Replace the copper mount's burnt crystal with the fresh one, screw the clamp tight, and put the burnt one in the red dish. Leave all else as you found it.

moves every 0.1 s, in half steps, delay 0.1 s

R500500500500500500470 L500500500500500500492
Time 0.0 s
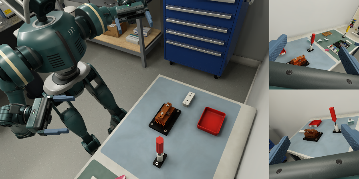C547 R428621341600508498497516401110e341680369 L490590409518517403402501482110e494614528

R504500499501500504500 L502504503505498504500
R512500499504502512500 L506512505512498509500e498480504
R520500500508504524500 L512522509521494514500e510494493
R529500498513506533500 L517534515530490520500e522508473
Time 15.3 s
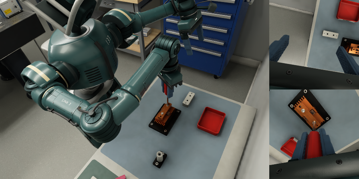C547 R514639368500600499450500587024e464599315 L548619410525595482440500420102e543606483

R498488501502562499500
R498494501500594497500
R500498500499608498500
R501500502500610500500e500486503
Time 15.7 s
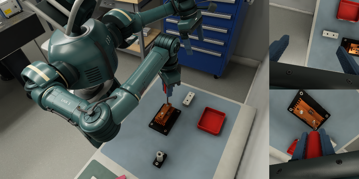C547 R513638368500600500481500598024e463598314 L548619410525595482440500420102e543606483

R501500502500610500500
R500500500499610498500
R500500500499610498500
R501500502500612497500
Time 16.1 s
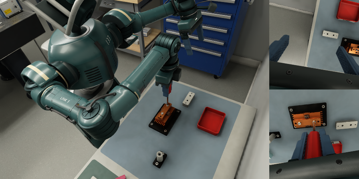C547 R514638368500600500557501582024e463595315 L548619410525595482440500420102e543606483

R503498500500612497500
R502500499499612498500
R502500499500612500500e497480502
R500500500499610498500
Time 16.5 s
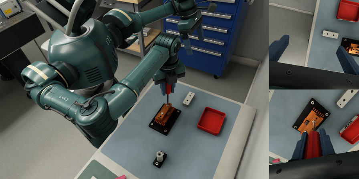C547 R514638368500600500599500515024e463593315 L548619410525595482440500420102e543606483

R500498500499610498500
R500500500500610497500
R502500499500612497500
R502500499499612498500
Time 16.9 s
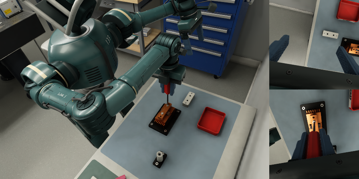C547 R514638368500600500579500439024e462589315 L548619410525595482440500420102e543606483

R502500499500612500500
R500500500499610498500
R499500498499610498500
R499500498499610498500e492474506
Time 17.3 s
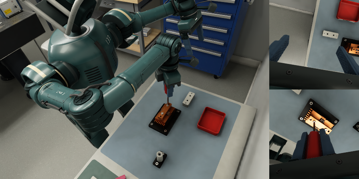C547 R514638368500600500511500401024e461586316 L548619410525595482440500420102e543606483

R499498498499612498500
R499498498499612498500
R500500500500610497500
R499500498502610499500
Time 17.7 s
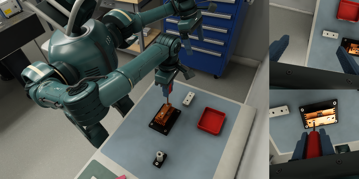C547 R514638368500600499435500424024e460581317 L548619410525595482440500420102e543606483

R499500498500612500500
R499500498500604500500
R498506501499566498500
R498512501
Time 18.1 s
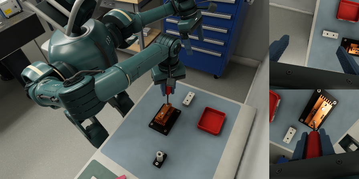C547 R514638367500600500400500492024e458576318 L548619409525595482440500420102e543606483

R500510500500504500500
hold
hold
R500504500500454503500
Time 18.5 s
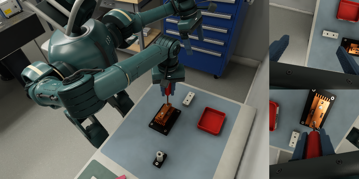C547 R514639368500600500400500503024e458576318 L548619410525595482440500420102e543606483

R502504499500408503500
R502504499501388502500
R500504500501386502500
R500504500501386502500
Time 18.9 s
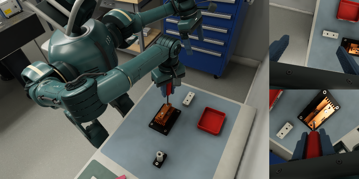C547 R514639368500600500411500454024e459580317 L548619410525595482440500420102e543606483

R500504500501386502500
R500504500501386502500
R501502502501384502500
R501502502500384503500e504512499
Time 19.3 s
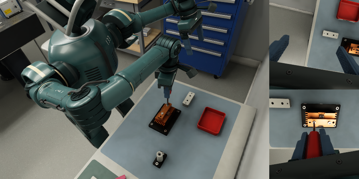C547 R514639368500600500472500404024e460585316 L548619410525595482440500420102e543606483

R501502502501386502500
R498502501501386502500
R498502501501386502500
R498502501501386502500
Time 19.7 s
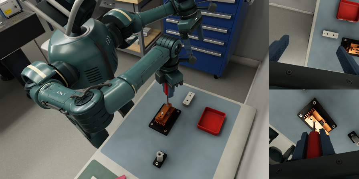C547 R514639368500600500552500414024e462588316 L548619410525595482440500420102e543606483

R498502501501386502500
R498502501501386502500
R500502500501386502500
R500502500501388502500
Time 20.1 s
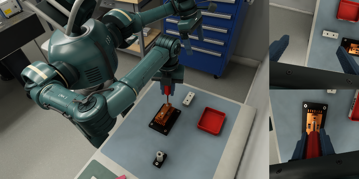C547 R514639368500600499598500480024e462591315 L548619410525595482440500420102e543606483

R500502500501388502500
R500502500501388502500
R500502500501388502500
R500502500501388502500
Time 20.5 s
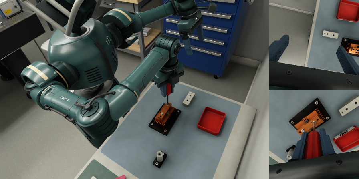C547 R514639368500600500582500558024e463595315 L548619410525595482440500420102e543606483

R500502500501388502500
R500502500501386502500
R500502500501386502500
R500502500501388502500
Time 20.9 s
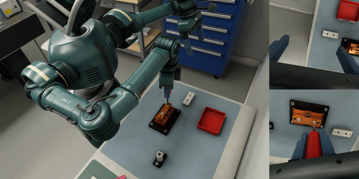C547 R514639368500600499513501599024e463597315 L548619410525595482440500420102e543606483

R500500500501398502500
R500494500501448502500
R500488500500508500500
R498488501500562500500
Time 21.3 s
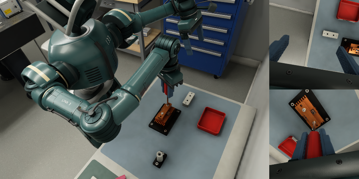C547 R514639368500600500451500587024e464599315 L548619409525595482440500420102e543606483

R500496503499594498500
R501500502499608498500e498486501
R501500502500610497500
R500498500500612497500
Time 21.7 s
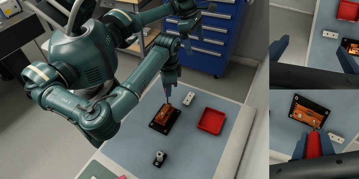C547 R514638368500600499507501600024e464596315 L548619409525595482440500420102e543606483

R500500500500610500500
R502500499500610500500
R503500500499612498500
R500500500499612498500e496480501
